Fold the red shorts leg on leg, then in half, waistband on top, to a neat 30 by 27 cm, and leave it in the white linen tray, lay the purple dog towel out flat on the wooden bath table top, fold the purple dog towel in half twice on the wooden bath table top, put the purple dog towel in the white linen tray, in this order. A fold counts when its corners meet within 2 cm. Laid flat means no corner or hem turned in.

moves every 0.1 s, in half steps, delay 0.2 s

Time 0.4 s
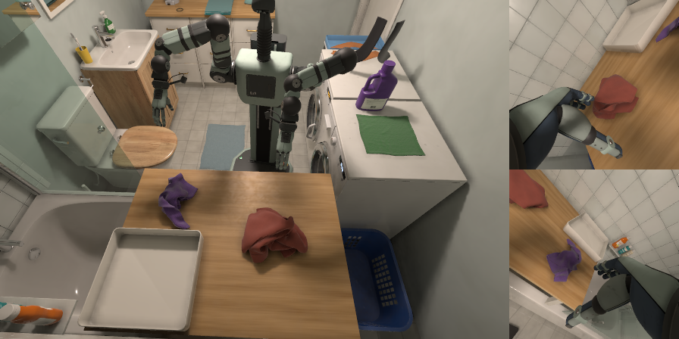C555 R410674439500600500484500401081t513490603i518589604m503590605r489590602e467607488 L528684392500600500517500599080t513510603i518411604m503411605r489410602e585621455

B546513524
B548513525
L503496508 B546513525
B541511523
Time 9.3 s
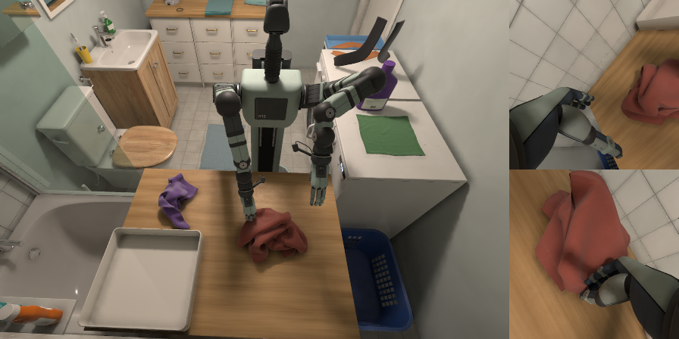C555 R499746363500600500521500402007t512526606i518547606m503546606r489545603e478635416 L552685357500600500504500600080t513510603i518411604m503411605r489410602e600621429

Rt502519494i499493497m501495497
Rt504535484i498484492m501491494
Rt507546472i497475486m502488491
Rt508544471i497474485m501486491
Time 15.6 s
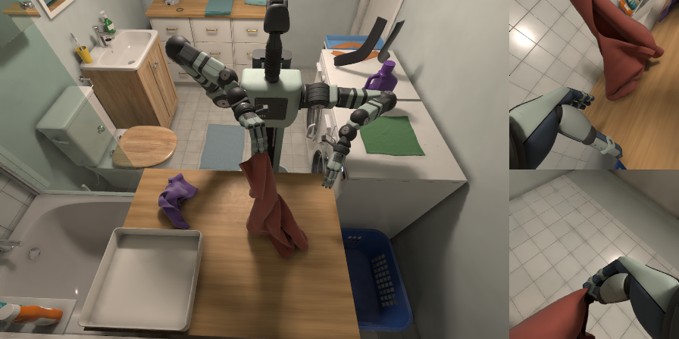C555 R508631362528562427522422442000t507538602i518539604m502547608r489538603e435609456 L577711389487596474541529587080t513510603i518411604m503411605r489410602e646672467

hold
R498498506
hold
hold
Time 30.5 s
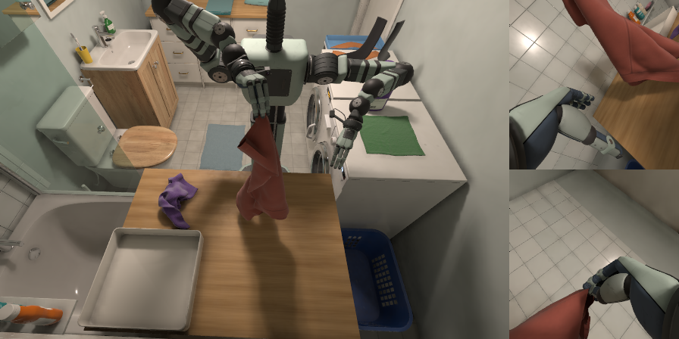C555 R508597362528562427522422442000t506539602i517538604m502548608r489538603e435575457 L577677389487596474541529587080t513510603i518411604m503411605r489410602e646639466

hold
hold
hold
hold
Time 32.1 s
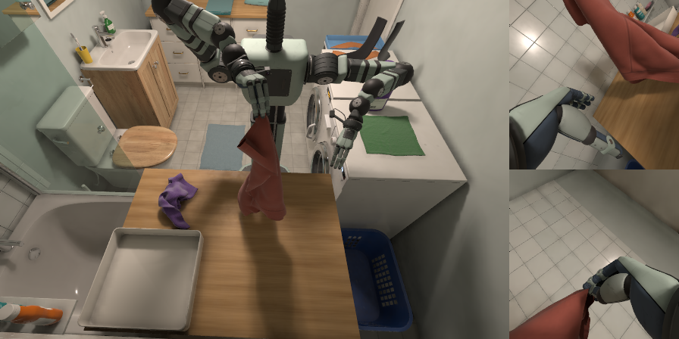C555 R508597362528562427522422442000t506539602i517538604m502548608r489538603e435575457 L577677389487596474541529587080t513510603i518411604m503411605r489410602e646639466

hold
hold
hold
hold
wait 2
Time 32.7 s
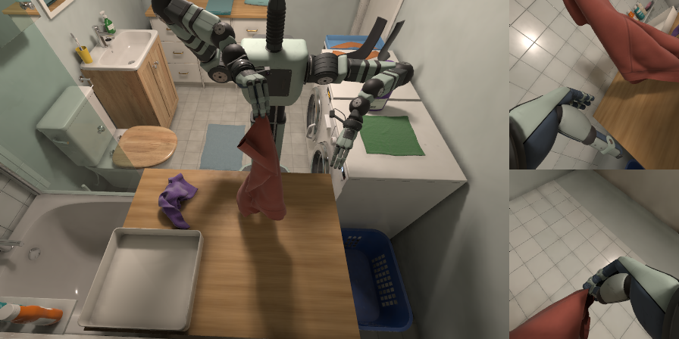C555 R508597362528562427522422442000t506539602i517538604m502548608r489538603e435575457 L577677389487596474541529587080t513510603i518411604m503411605r489410602e646639466

hold
hold
hold
hold
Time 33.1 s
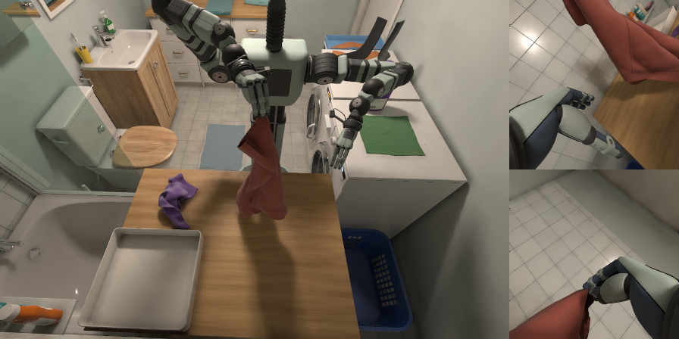C555 R508597362528562427522422442000t506539602i517538604m502548608r489538603e435575457 L577677389487596474541529587080t513510603i518411604m503411605r489410602e646639466

hold
hold
hold
hold
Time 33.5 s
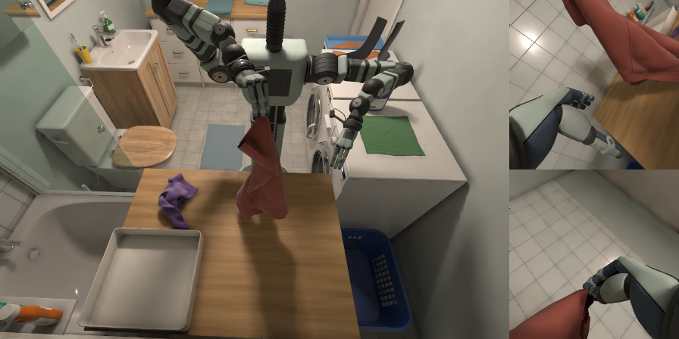C555 R508597362528562427522422442000t506539602i517538604m502547608r489538603e435575457 L577677389487596474541529587080t513510603i518411604m503411605r489410602e646639466

hold
hold
hold
hold
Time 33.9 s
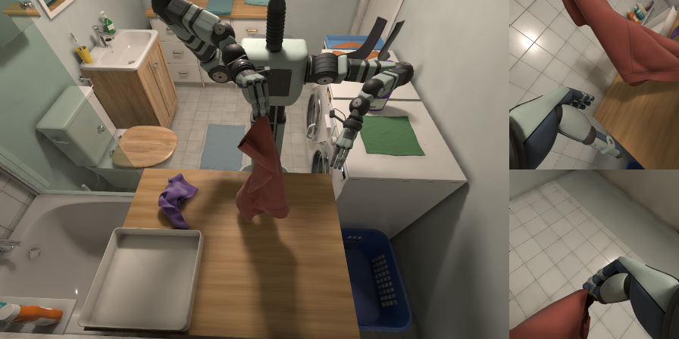C555 R508597362528562427522422442000t506539602i517538604m502547608r489538603e435575457 L577677389487596474541529587080t513510603i518411604m503411605r489410602e646639466

hold
hold
hold
hold
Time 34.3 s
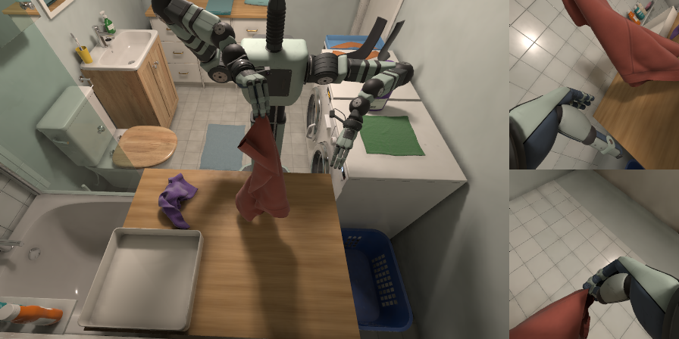C555 R508597362528562427522422442000t506539602i517538604m502547608r489538603e435575457 L577677389487596474541529587080t513510603i518411604m503411605r489410602e646639466

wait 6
R498494504 L496500502502498504500
R498490504e494506492 L494502502504496508500
R498486504e490508488 L490504502508496512500
R496484502e492506490 L486504500510494516500
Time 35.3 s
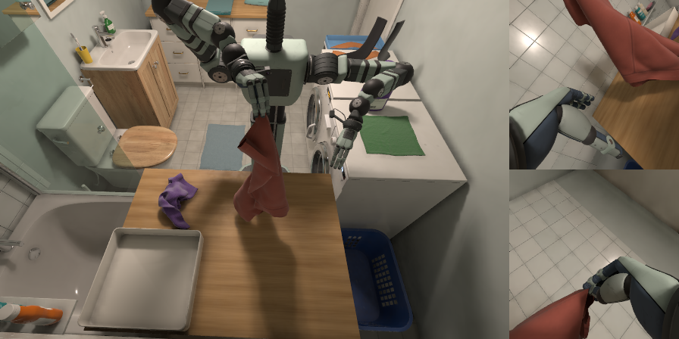C555 R508596362528562427522422442000t506539602i517538604m502548608r489538603e435575457 L577677389486596475539529587080t513510603i518411604m503411605r489410602e646639466

R496480502e494506494 L484506500513492520500
R498476504e496506494 L484508500515492524500
R498476506e496504494 L484510500517492524500
R498476504e496504494 L484508500517492524500
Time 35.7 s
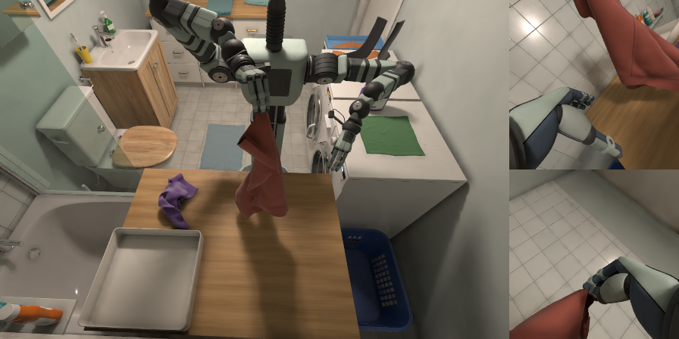C555 R508592362528562427522422442000t506539602i517538604m502548608r489538603e433577455 L573679388472595483530525592080t513510603i518411604m503411605r489410602e646637465

R498476504e498504494 L484508500517492524500
R496476504e498504494 L484510500517492524500
R496476504e498504494 L482510500515492524500
R498476504e498504492 L482510502515490524500
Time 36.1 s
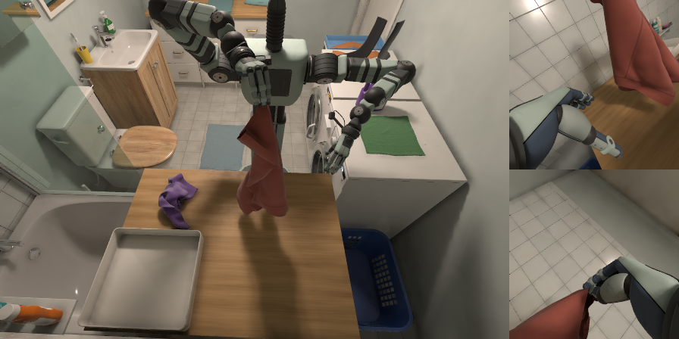C555 R508588362528562427522422442000t506539602i517538604m502548608r489538603e432578454 L570682388456590493520517597080t513510603i518411604m503411605r489410602e646636464

R498478504e500504492 L484510502517490524500
R498478504e500504492 L484510500517492526500
R498476504e500504492 L482510500517492524500
R498476504e502502494 L482510500517492524500
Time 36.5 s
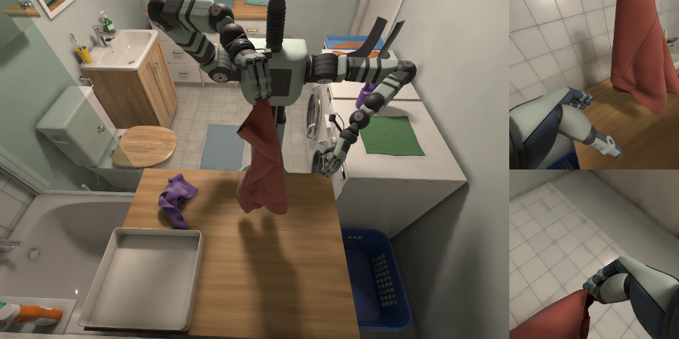C555 R508583362528562427522422442000t506539602i517538604m502548608r489538603e432579452 L566684388440580500511508599080t513510603i518411604m503411605r489410602e646635462

R496476502 L482510502515490524500
R498478504 L484510502515490524500
R498476506 L484510502517492524500
R498476504 L484512502517492524500
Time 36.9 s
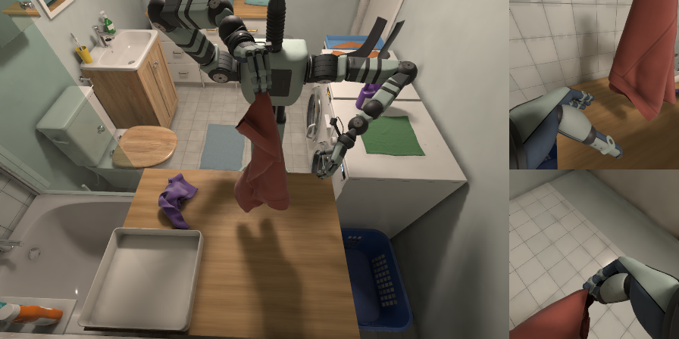C555 R508579362528562427522422442000t506539602i517538604m502548608r489538603e432579452 L562686388428570504504498600080t513510603i518411604m503411605r489410602e645635461

R498476504 L482512500515492524500
R498476504 L482510500515490524500
R498476504 L482510502517490524500
R496476504e502502490 L482512502517492524500
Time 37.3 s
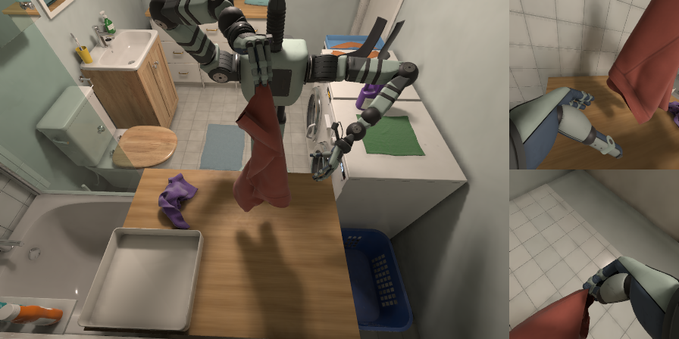C555 R508574362528562427522422442000t506539602i517538604m502548608r489538603e433578453 L558688387417555507499486599080t513510603i518411604m503411605r489410602e645634457

R496476504e500506486 L482512502517492524500
R496478502e504504490 L482512502517490524500
R498478504e506498496 L482512502517490524500
R498476504 L482512502515492524500
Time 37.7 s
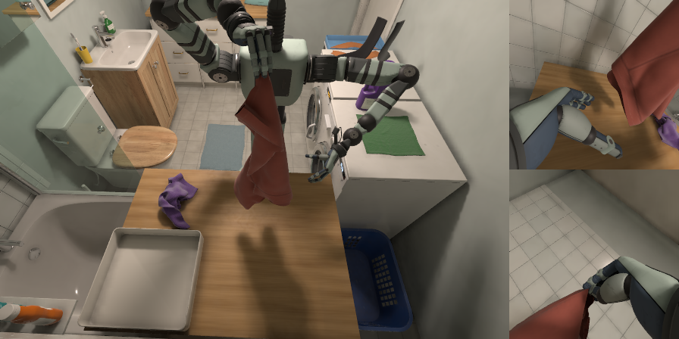C555 R508569362528562427522422442000t506539602i517538604m502548608r489538603e435578451 L554691387407535506496471596080t513510603i518411604m503411605r489410602e643634451

R498476506 L482510502515492524500
R498476506 L482512502517492524500
R498476504 L482512502517490524500
R498478504 L480512503517490524500
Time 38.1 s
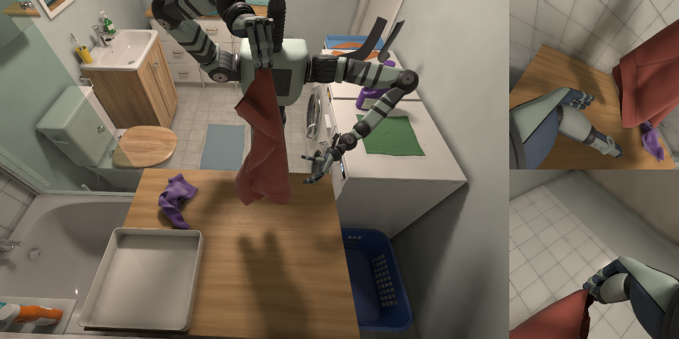C555 R508564362528562427522422442000t506539602i517538604m502548608r489538603e436576452 L550693387402517504496459591080t513510603i518411604m503411605r489410602e641635445

R496476504 L480512503517492524500
R496476504 L482512502517492524500
R496476504 L482512504515490524500
R498476504 L482512504515490522500
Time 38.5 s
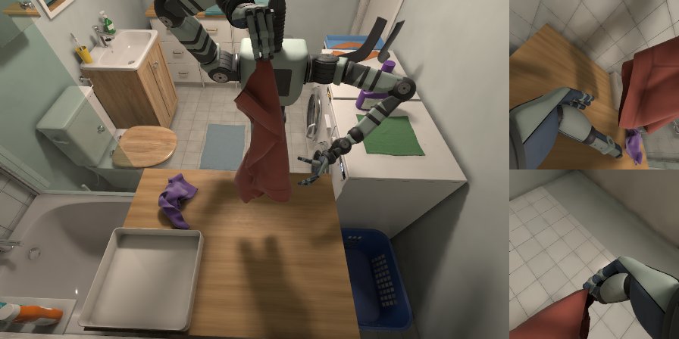C555 R508560362528562427522422442000t506539602i517538604m502548608r489538603e438575452 L546696387400499498499447585080t513510603i518411604m503411605r489410602e638640439

R498480504 L482510502515492520500
R498482504 L484508502512494518500
R496486504 L488506504510494514500
R496490504 L492504502506496510500
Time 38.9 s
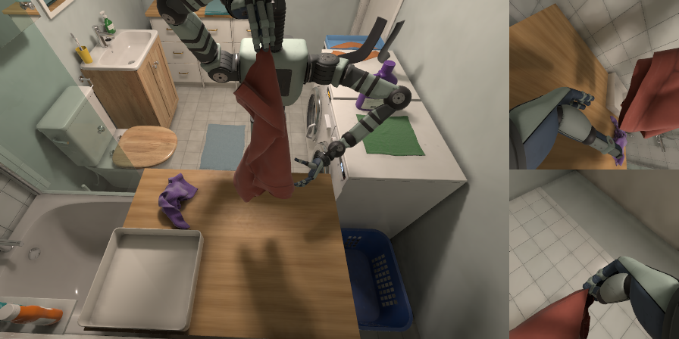C555 R508556362528562427522422442000t506539602i517538604m502548608r489538603e440574453 L542698387402484491503438579080t513510603i518411604m503411605r489410602e634645435

R498492504
hold
L498498504
Le502504504
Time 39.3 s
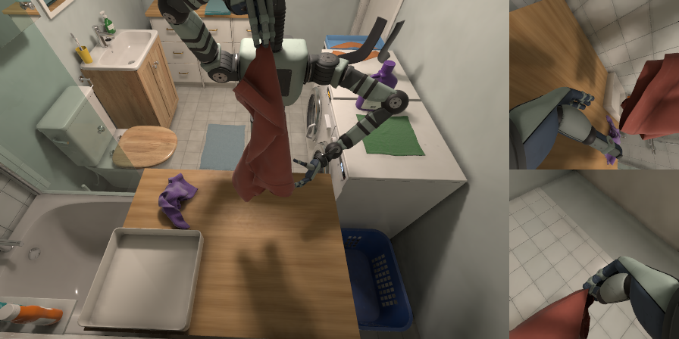C555 R508554362528562427522422442000t506539602i517538604m502548608r489538603e441574453 L542698387403480489504436577080t513510603i518411604m503411605r489410602e634647434

hold
hold
hold
hold
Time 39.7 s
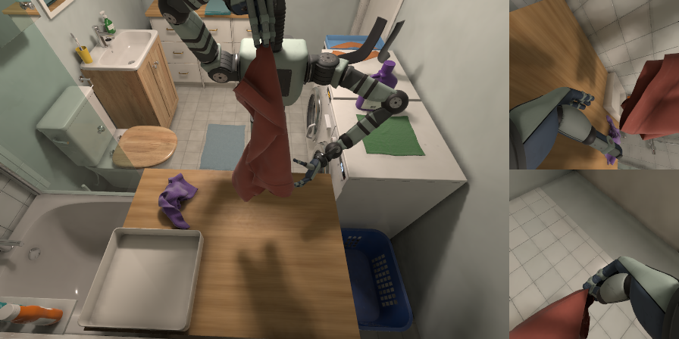C555 R508554362528562427522422442000t506539602i517538604m502548608r489538603e441574453 L542698387403480489504436577080t513510603i518411604m503411605r489410602e634648435

hold
L496498504
hold
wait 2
L500498502
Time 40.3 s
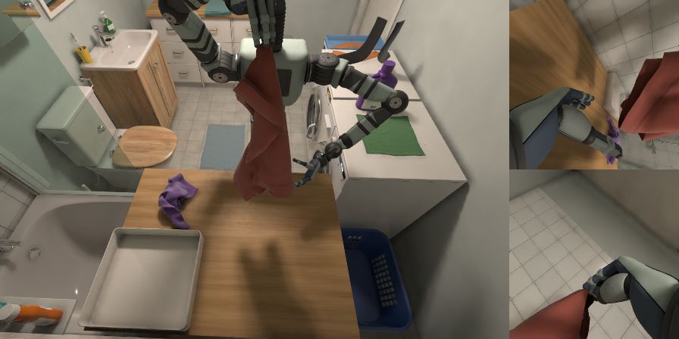C555 R508554362528562427522422442000t506539602i517538604m502548608r489538603e441574453 L541698387403480489504436577080t513510603i518411604m503411605r489410602e634648434

hold
hold
hold
hold
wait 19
